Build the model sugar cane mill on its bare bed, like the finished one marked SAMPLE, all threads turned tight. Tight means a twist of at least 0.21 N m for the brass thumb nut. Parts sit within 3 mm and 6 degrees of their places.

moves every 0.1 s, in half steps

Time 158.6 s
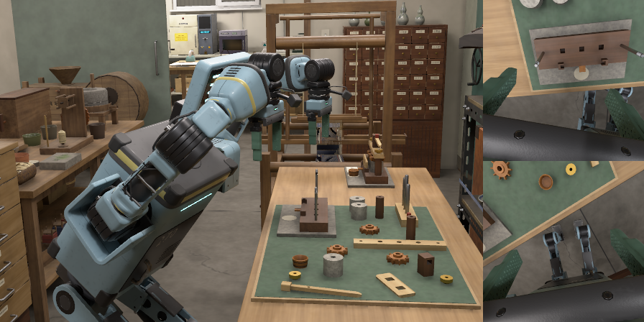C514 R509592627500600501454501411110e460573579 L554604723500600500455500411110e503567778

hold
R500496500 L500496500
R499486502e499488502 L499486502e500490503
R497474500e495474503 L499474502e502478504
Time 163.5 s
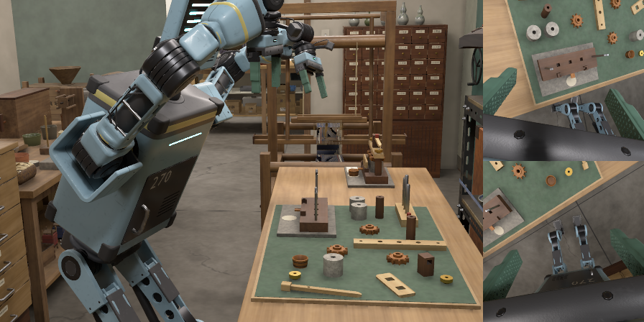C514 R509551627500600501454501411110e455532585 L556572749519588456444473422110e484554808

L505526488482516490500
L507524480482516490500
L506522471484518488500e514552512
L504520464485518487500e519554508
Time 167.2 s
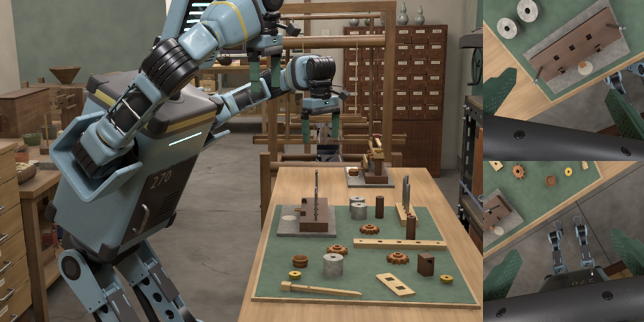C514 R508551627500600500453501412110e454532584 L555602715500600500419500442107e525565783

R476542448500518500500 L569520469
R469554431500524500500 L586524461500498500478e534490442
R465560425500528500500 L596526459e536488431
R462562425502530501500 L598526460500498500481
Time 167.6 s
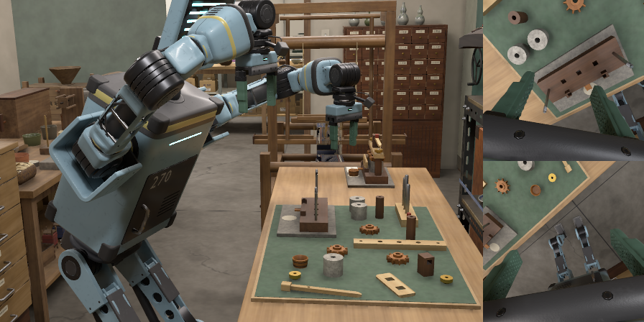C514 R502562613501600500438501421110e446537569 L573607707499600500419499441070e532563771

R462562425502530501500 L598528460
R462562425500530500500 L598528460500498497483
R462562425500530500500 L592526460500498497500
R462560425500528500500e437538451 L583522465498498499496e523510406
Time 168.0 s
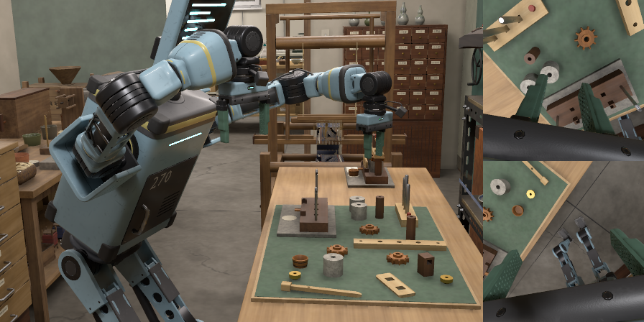C514 R493576597501600500422501438110e433547555 L594613698499600500420499440040e540566752

R462562425500528500500e433538455 L561516476
R460562424499530502500e435544460 L533506486
R460562424499530502500e435546465 L515502495
R462562425500530500500e435546471 L504502498501500498500
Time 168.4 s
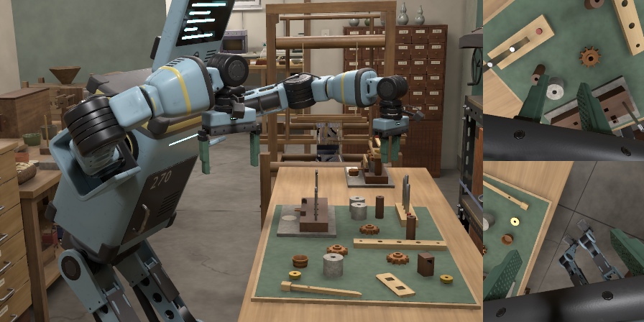C514 R485590579500600500410500457110e418557546 L603615695499600499420499440036e542567741

R463560426500530500500e434546475
R463560426500528500500e438546481
R467552437500524500500e445538487
R474542451500518500500
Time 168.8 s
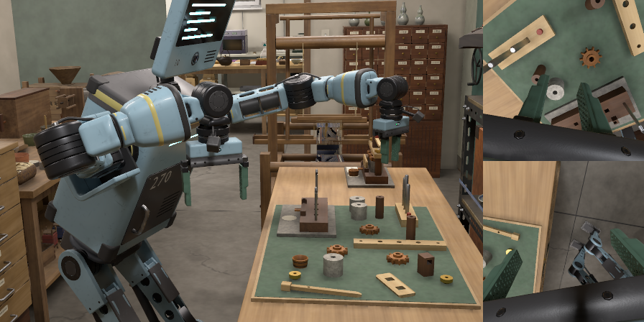C514 R477603564501600500403501477110e405566541 L603615695500600500420500440036e542567741

R485526469500512500500
R495512485500506500500
hold
R500500500
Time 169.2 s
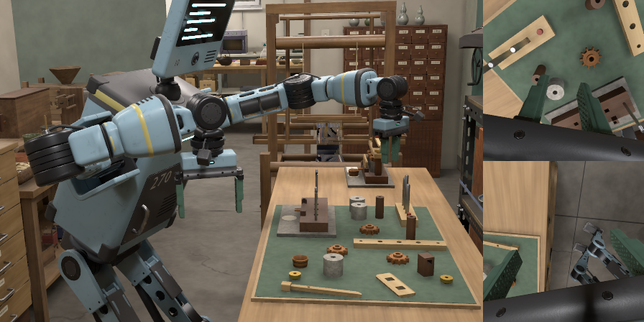C514 R474606559501600500402501483110e401569541 L603615695500600500420500440036e542567741

R500500500
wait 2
B500503499
B500509498
B500516497
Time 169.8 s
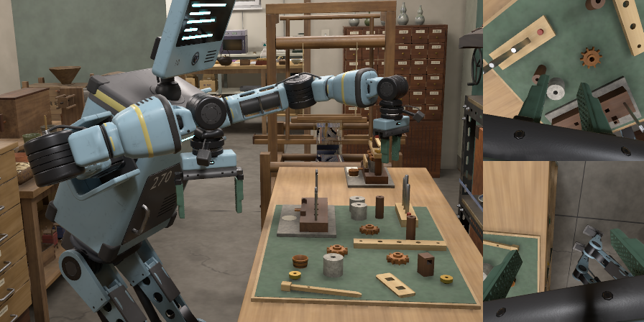C514 R475607560501600500401501483110e401569542 L603615695500600500420500440036e542567742

R502498504 B500521495
B500526494
B500530493
B500533492
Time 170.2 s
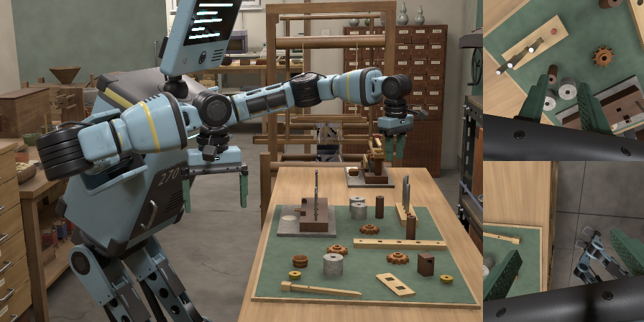C514 R477607569501600500401501484110e404569552 L609615702500600500419500441036e548567750

B500534492
B500534492
B501533492
B501531493
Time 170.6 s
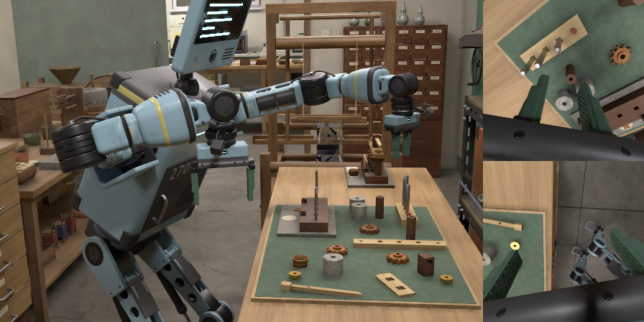C514 R482606582501600500401501487110e407569566 L616615711500600500418500443036e557567760

B500528494
B500524494
B500518495
B500512497
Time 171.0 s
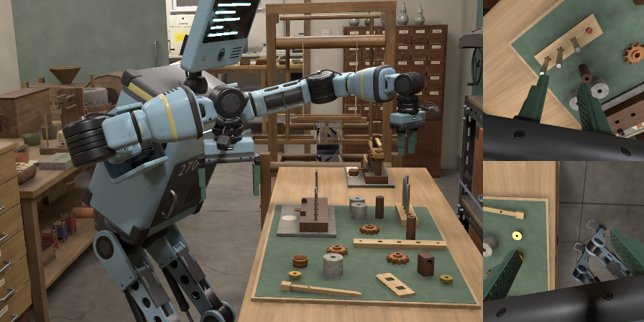C514 R485606590501600500401501489110e410569576 L622615717500600500417499445036e563567767

B500506499
hold
hold
L500526500
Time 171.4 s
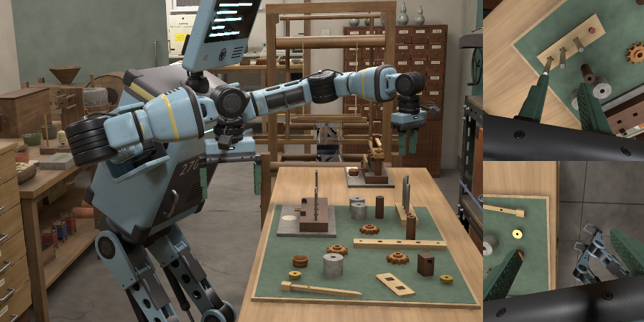C514 R485606591501600500401501489110e411569577 L622615718500600500417500445036e564567768

L502552501
L500558503
L502546501498500499500
L500526500
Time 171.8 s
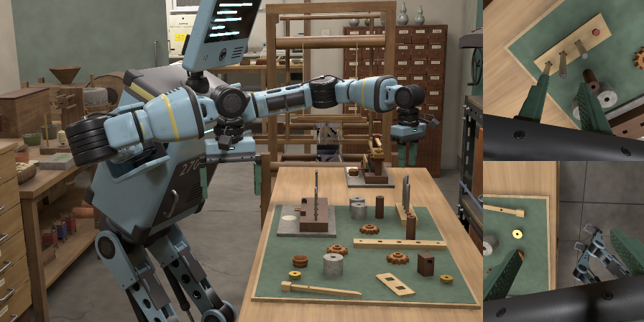C514 R485606591501600500401501489110e411569577 L622626718500600500417500445036e565572770

hold
hold
hold
L500520500499498502500
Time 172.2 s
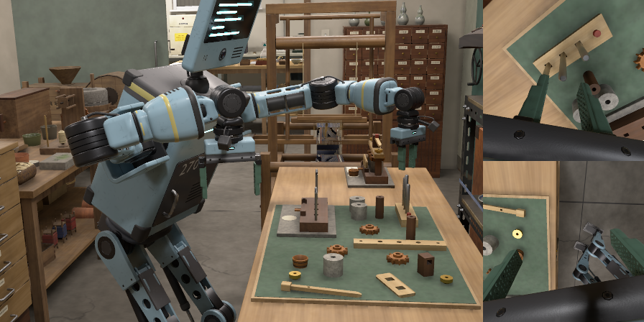C514 R485606591501600500401501489110e411569577 L622627718500600499417500445036e565572770

L500540500499496502500
L502552501500496500500
L500550500e503516500
L500540500
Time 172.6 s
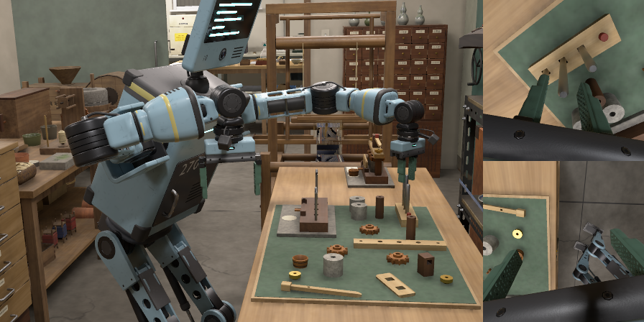C514 R485606591501600500401501489110e411569577 L622638718500600499418499443036e566577770

L500526500
L500514500
hold
hold
L500500500500500500464
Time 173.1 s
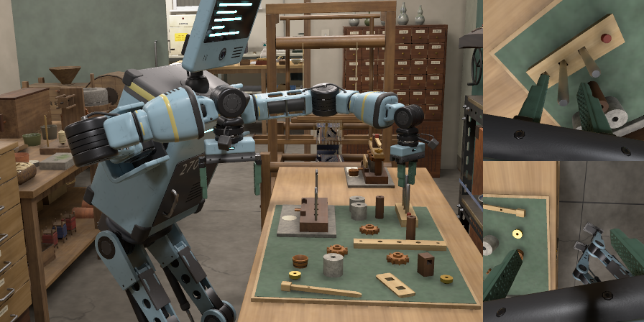C514 R485606591501600500401501489110e411569577 L622641718500600499418499443036e566578770

hold
hold
hold
hold
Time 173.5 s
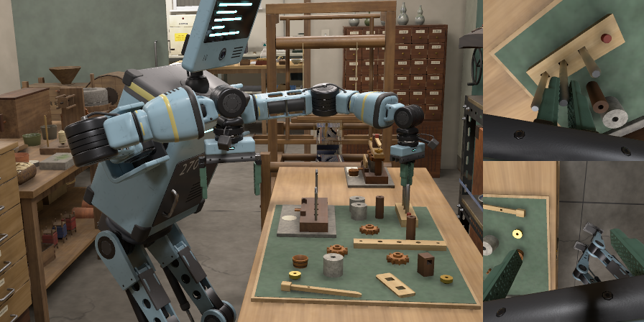C514 R485606591501600500401501489110e411569577 L622641718500600499418499443012e566578770

hold
L500490500
L500472500
L498452499
L498440499
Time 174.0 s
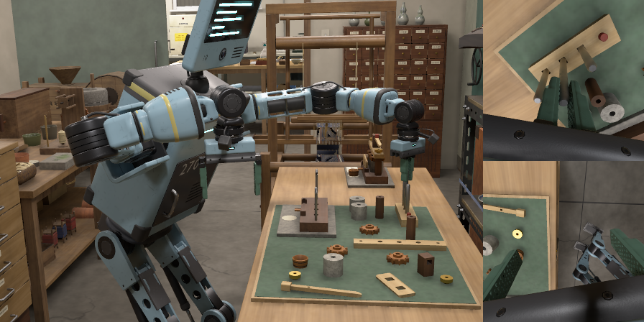C514 R485606591501600500401501489110e411569577 L622635718500600499418499443012e566576770

L486434498
Re500498500 L461426496500502500500e490456523
L436438495500506500500
L416464494500508500500
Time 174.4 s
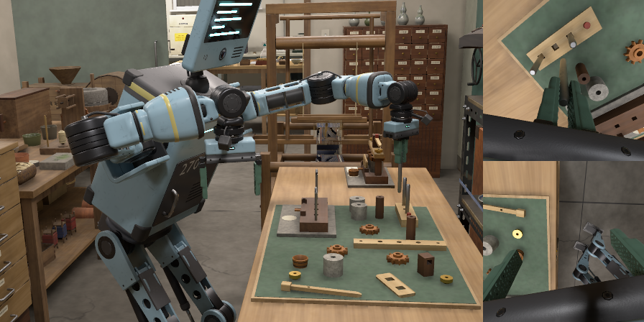C514 R485606591501600500401501489110e411569577 L614620717500600499417499445012e564568776

L404488492502510501500
L400498490500510503500
L397504488499510502500e489488538
L397504488500510500500
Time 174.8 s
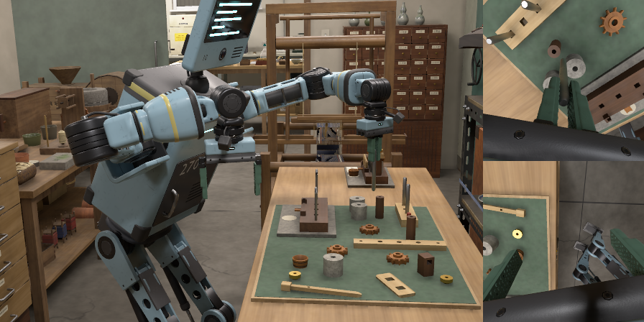C514 R485607591501600500401501489110e411569577 L593619715500600499413500451012e561566786

L397504491502510501500
L397504491500508503500
L398504489499508502500
L398502489499510502500e496490505
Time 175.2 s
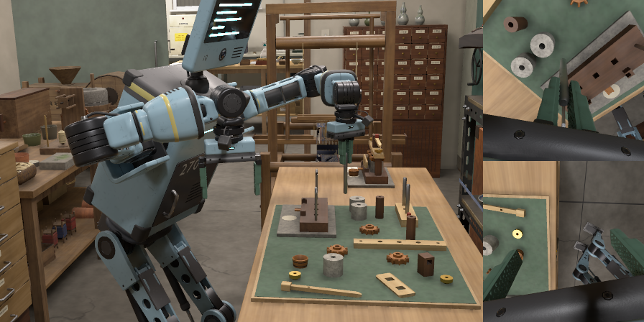C514 R485606591501600500401501489110e411569577 L570620713500600500410500457012e560565790

L401512489499510502500e498490496
L408528490502508501500e503496487
L433538492502506501500
L467542495
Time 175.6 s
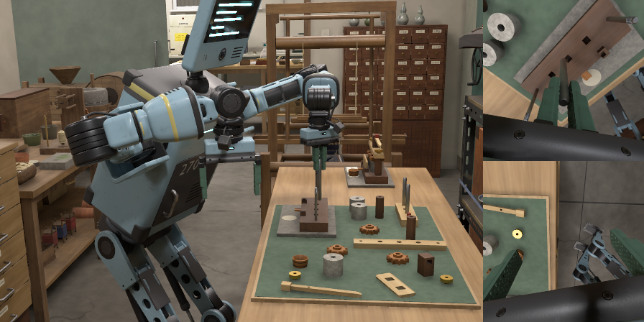C514 R485606591501600500401501489110e411569577 L551625712500600500407500463012e561564788

L490534499
hold
L500502500
hold
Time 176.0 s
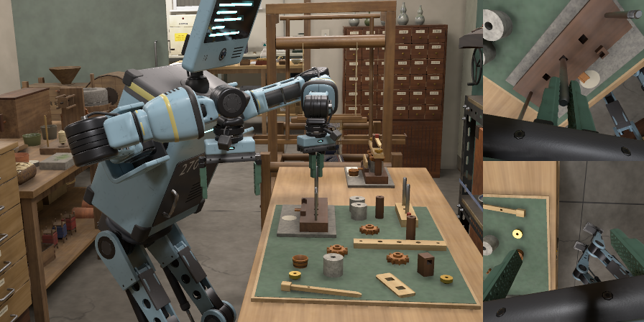C514 R485606591501600500401501489110e411569577 L550630711499600500407499463012e561566787

hold
L500504500
L500508500497502500500
L500512500
L500514500
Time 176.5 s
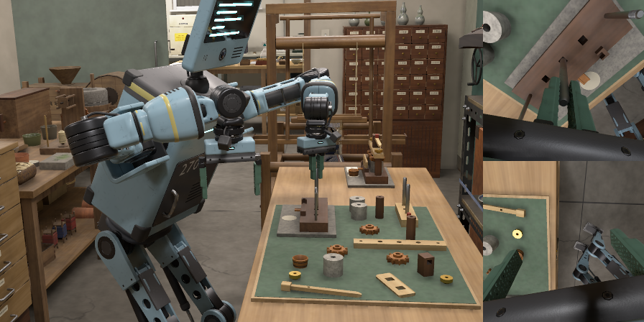C514 R485606591501600500401501489110e411569577 L550631711499600499407499464012e561567788

L500518500
L498520499
L498520499
L500518500
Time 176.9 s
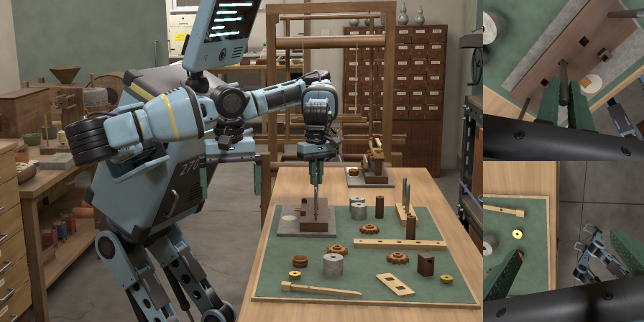C514 R485606591501600500401501489110e411569577 L550636711499600499407499464012e562569787

L501512498
hold
hold
hold
L500502500500500500512
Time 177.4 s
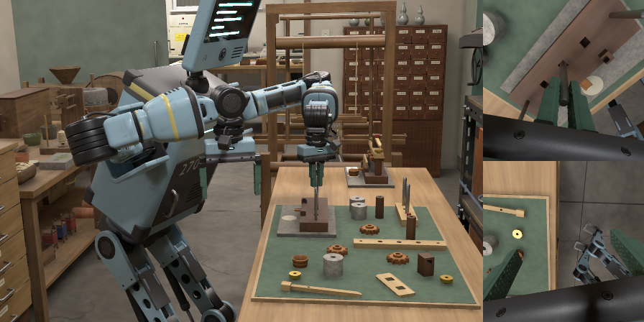C514 R485606591501600500401501489110e411569577 L550637711499600499407499464012e562570787

hold
hold
hold
L500486500
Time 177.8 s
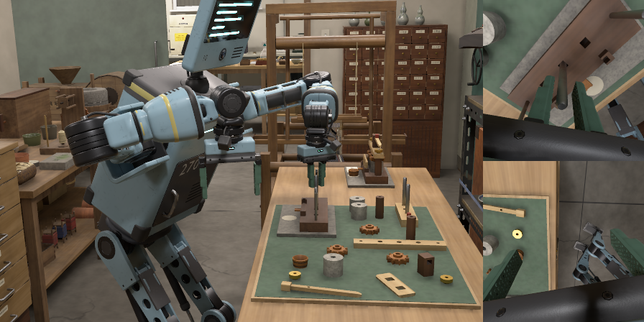C514 R485606591501600500401501489110e411569577 L550637711499600499407499464024e562570787

L500462500e495480503
L506440500e491466508
L518426500
L544440498500500500503
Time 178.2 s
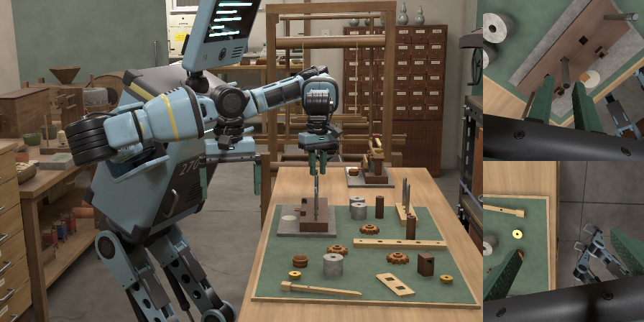C514 R485606591501600500401501489110e411569577 L551625711499600499407499464024e561564788

L578474496500502500500
L599502495500504500500
L605516498
L605518498501504498504e508514481
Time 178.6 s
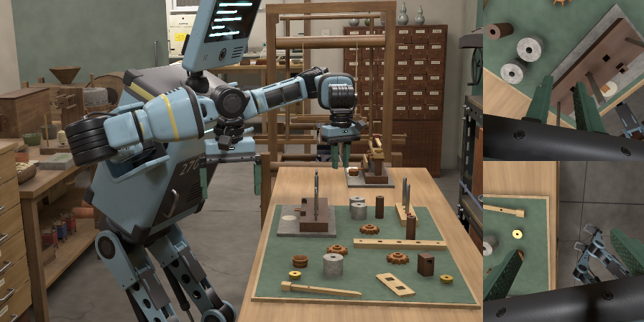C514 R485607591501600500401501489110e411569577 L571623710499600499406498465027e561566787

L606518496501504498500e508506472
L605520495
L605520495498504499500
L605518495500504497504
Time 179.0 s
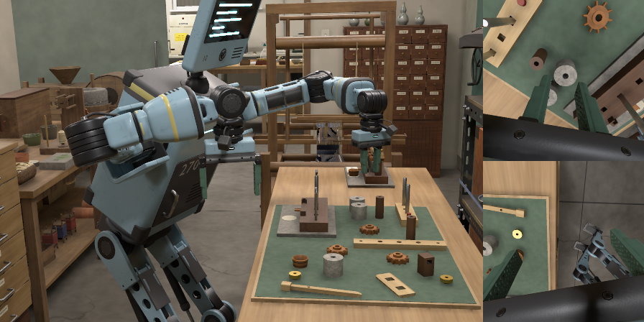C514 R485606591501600500401501489110e411569577 L594627709499600499405498468031e563569780

L605520495501504498500
L599518495
L588516496500502497500e507516437
L566512496500502497500e503512444
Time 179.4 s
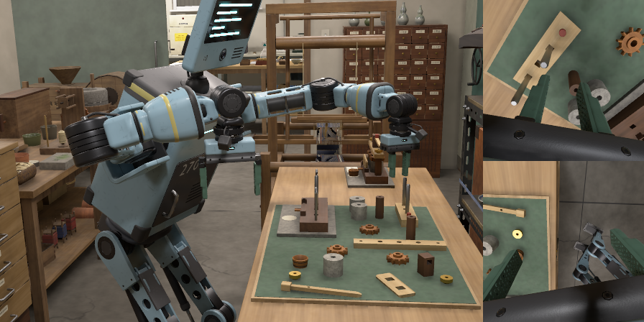C514 R485607591501600500401501489110e411569577 L615631709499600499405499470035e565574767

L539508497e500508463
L520504499
hold
hold
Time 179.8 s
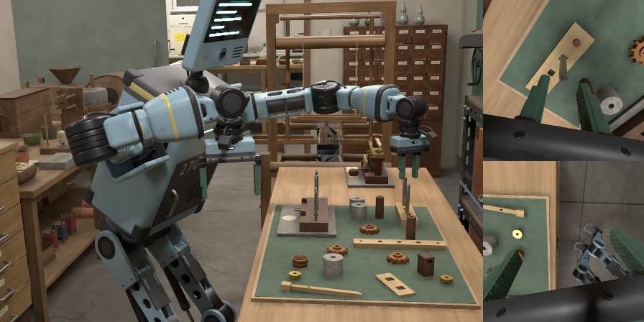C514 R485607591501600500401501489110e411569577 L621632708499600499404499471035e565575762

L500498500
hold
hold
L501520498
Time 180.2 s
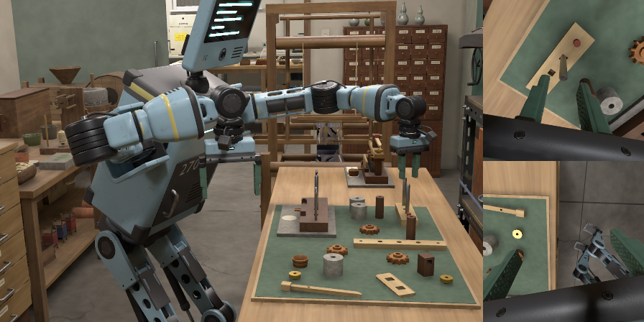C514 R485606591501600500401501489110e411569577 L621632708500600499404500470035e565575762

L501540498
L500550500
L500550500
L500540500
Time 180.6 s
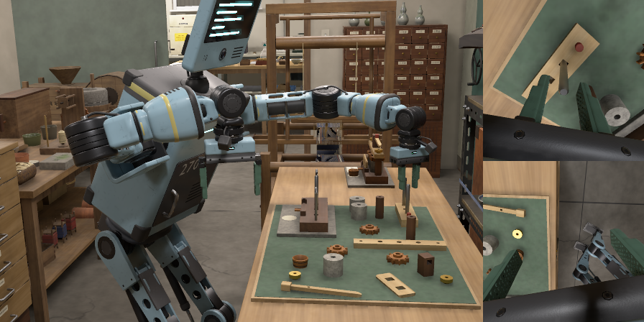C514 R485606591501600500401501489110e411569577 L621642708500600499405499470035e566580762

L500526500
L500512500
L500504500
hold
L500500500500500500465
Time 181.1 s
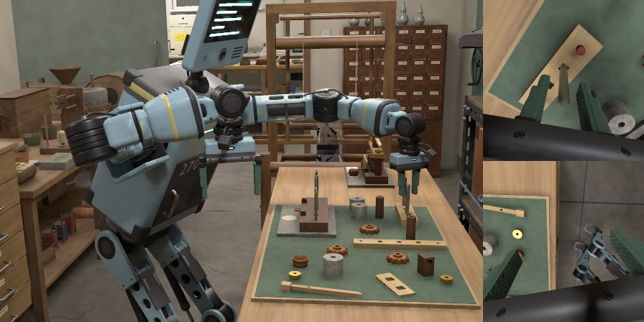C514 R485606591501600500401501489110e411569577 L621645708500600499404500470035e566582762

hold
hold
hold
hold
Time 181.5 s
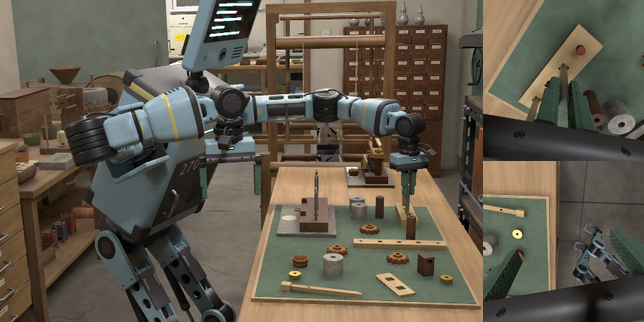C514 R485606591501600500401501489110e411569577 L621645708500600499404500470012e566582762

hold
L500490500
L500472500
L494458498500502500500
L481454497e498466511
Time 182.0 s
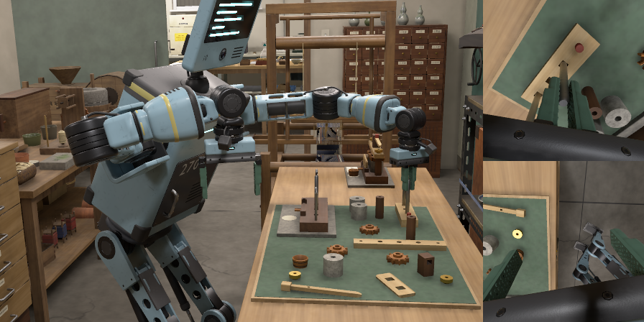C514 R485606591501600500401501489110e411569577 L621640708500600499404500471012e566579762

L457462495500502500500e498464530
L427478490500506500500
L405492487500508500500
L398494486499508502500
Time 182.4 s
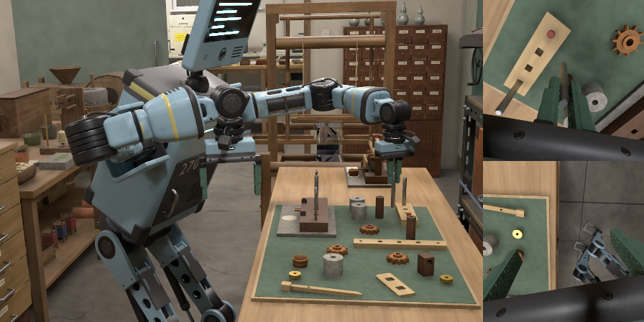C514 R485607591501600500401501489110e411569577 L606635706501600499403500475012e565573772

L398494486500506503500
L398494486502506501500e496486523
Re500500500 L401494486502508501500e494484516
L400494485499508502500e496486507
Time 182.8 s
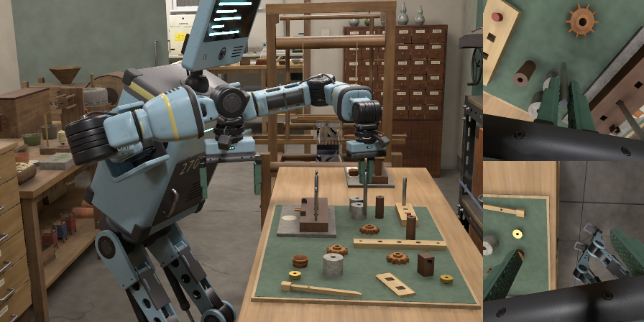C514 R485606591501600500401501489110e411568577 L584633703500600500402500480012e564570777

L398496486499506502500e497490503
L400492485500508500500e497484497
L401494486502508501500
L401496486500508503500
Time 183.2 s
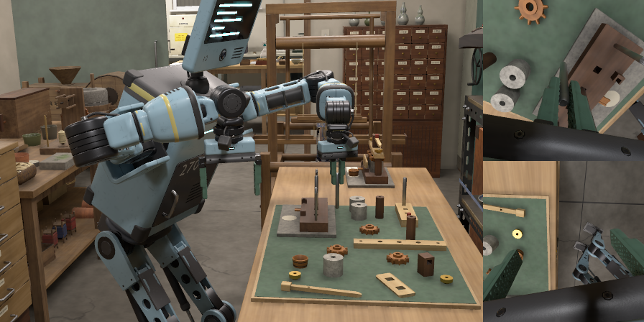C514 R485607591501600500401501489110e411569577 L562633700500600500401500485012e564568777

L415500488499506502500
L441510492
L468514494500502500500
hold
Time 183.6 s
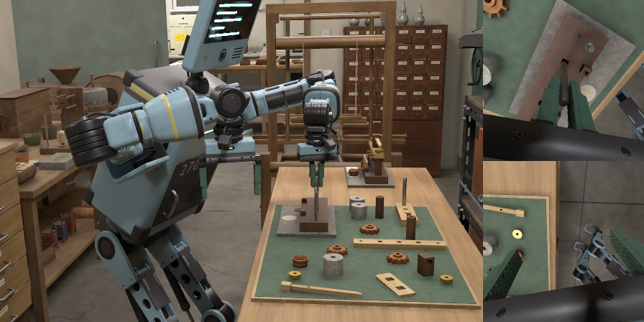C514 R485606591501600500401501489110e411569577 L548634699500600499401500488012e564567773

hold
hold
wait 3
L502500501
hold
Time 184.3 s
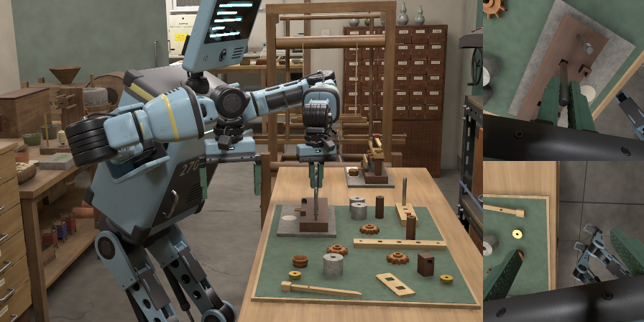C514 R485606591501600500401501489110e411569577 L548634699500600499401500489012e564568773

hold
hold
L500504500
L500508500502500501500
L500512500
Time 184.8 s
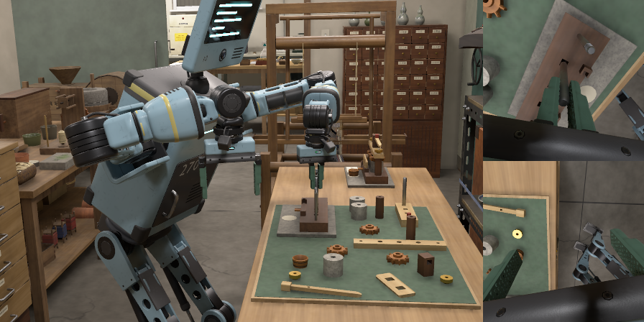C514 R485606591501600500401501489110e411569577 L548635699499600500401499489012e564568773

L500514500
L500518500
L498520499e501504493
L500522500e501504496
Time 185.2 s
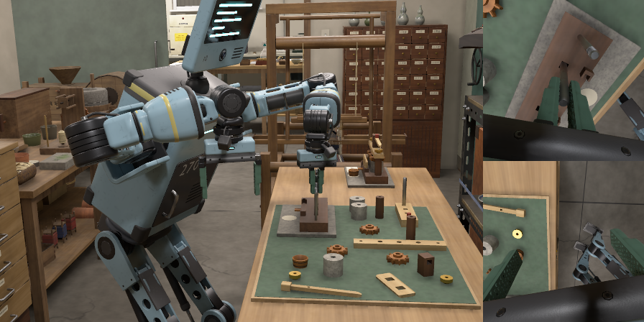C514 R485606591501600500401501489110e411569577 L548639699499600500401499489012e565570772

L500520500e501504498
L500512500e501506498
hold
L500502500
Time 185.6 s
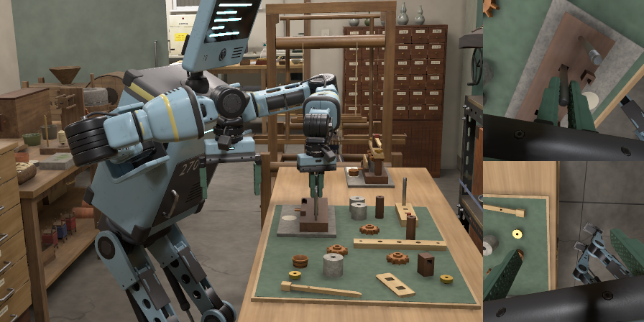C514 R485606591501600500401501489110e411569577 L548642699499600500401499489012e565570772

hold
L500502500500500500513
hold
hold
hold
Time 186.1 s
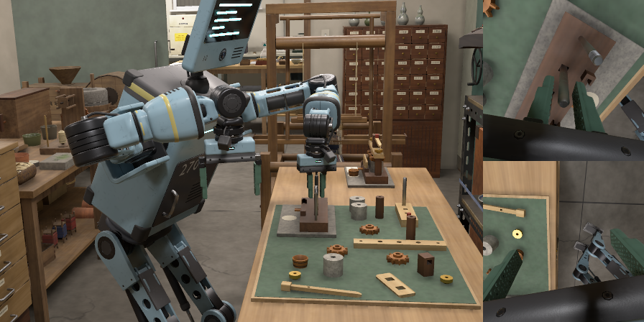C514 R485607591501600500401501489110e411569577 L548642699499600500401499489025e565571772

L500496500
L500476500
L502454501
L510436503500498500500
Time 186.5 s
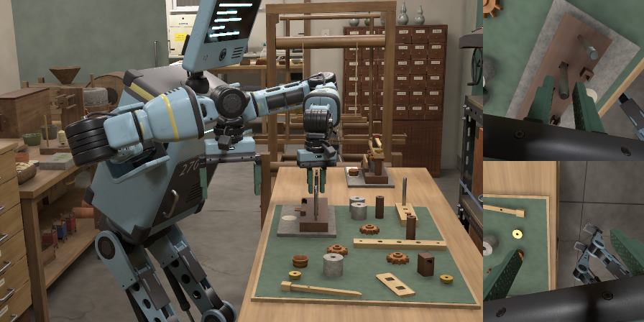C514 R485606591501600500401501489110e411569577 L548637699499600500401499489025e564568773

L525432508500494500506
L551462517500484500500e494486529
L576502526500474500507e497504534
L589524532500470500500e498514536
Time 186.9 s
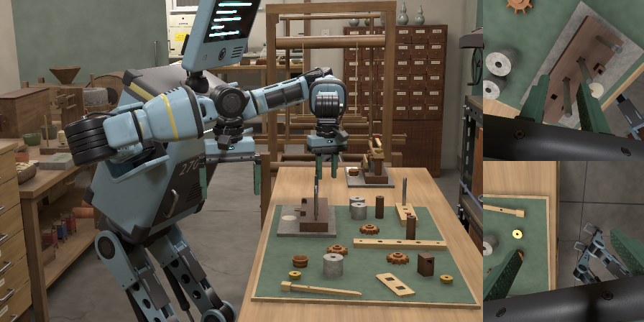C514 R485606591501600500401501489110e411569577 L559629702499600500403499477035e563566779

L593532533500470500505
L593534533500470500500
L590534533500470500505
L592532531501470498500
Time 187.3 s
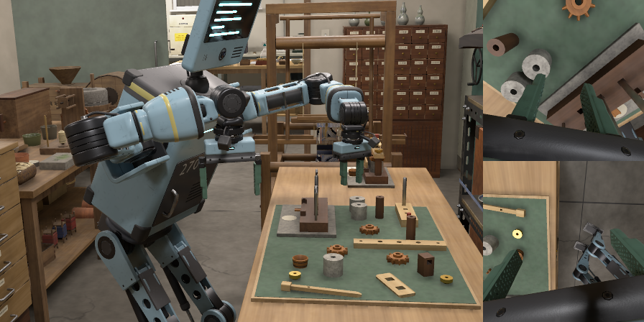C514 R485606591501600500401501489110e411569577 L579636709498600499410498455045e563571784

L592534531501470498504
L583532529498472499500e504512495
L571526524498476499500e502508494
L549514516501484498500e503510490
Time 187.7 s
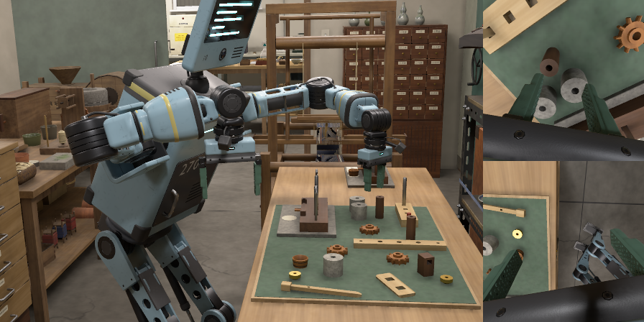C514 R485607591501600500401501489110e411569577 L597643715499600499422498438049e564575784

L528510508501492498500
L513504503498496499500
hold
hold
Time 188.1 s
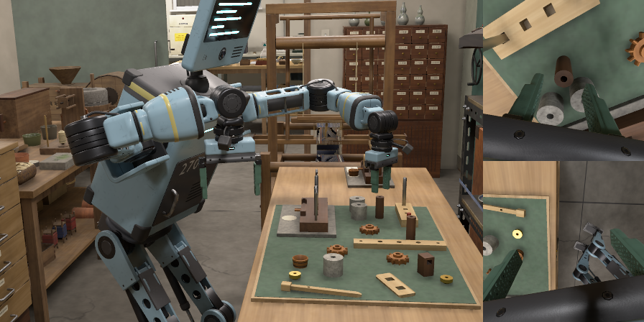C514 R485607591501600500401501489110e411568577 L601644717499600499425498434049e564576783

hold
hold
hold
hold
